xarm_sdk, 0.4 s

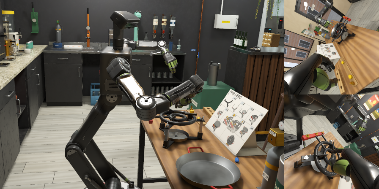R 401 -213 225, 11 12 -99, -32 94 7, 0, tips 33 78 94, 29 109 122, 5 40 64, -10 38 58, -22 38 54. L 403 430 311, 42 -3 -91, -14 99 -10, 26, tips 16 -26 125, 24 -67 125, 6 -67 125, -10 -40 66, -21 -39 60. Base. Camera 145 -1659 734, 2 96 -28, 100 0 5
right.set_servo_cartesian([400.9, -213.3, 225.4, 175.7, 8.3, -161.7])
right.set_gripper_position(0)
right.move_thumb(32.7, 78.2, 94.3)
right.move_index(29.0, 109.5, 121.6)
right.move_middle(5.5, 40.2, 64.0)
right.move_ring(-9.9, 37.6, 58.4)
right.move_little(-21.7, 37.7, 54.4)
left.set_servo_cartesian([403.4, 429.5, 310.9, -173.7, 24.4, -169.3])
left.set_gripper_position(234)
left.move_thumb(15.5, -26.0, 124.6)
left.move_index(23.7, -67.3, 125.4)
left.move_middle(6.3, -67.5, 125.0)
left.move_ring(-9.9, -39.9, 65.8)
left.move_little(-21.1, -38.7, 59.9)
base.move(0.0, 0.0, 0.0)

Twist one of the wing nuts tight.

right.set_servo_cartesian([401.3, -213.7, 225.1, 175.7, 8.3, -161.7])
right.move_thumb(32.6, 78.3, 94.2)
right.move_index(29.8, 108.9, 121.8)
right.move_middle(5.5, 39.9, 64.7)
right.move_ring(-9.9, 37.6, 58.2)
right.move_little(-21.8, 37.1, 55.1)
left.set_servo_cartesian([403.9, 429.1, 310.9, -173.7, 24.4, -169.3])
left.set_gripper_position(232)
left.move_thumb(15.2, -25.5, 124.2)
left.move_index(23.7, -67.7, 125.5)
left.move_middle(6.3, -68.0, 125.7)
left.move_ring(-10.0, -40.7, 65.1)
left.move_little(-20.8, -38.6, 60.0)
base.move(-3.4, -0.4, 9.4)
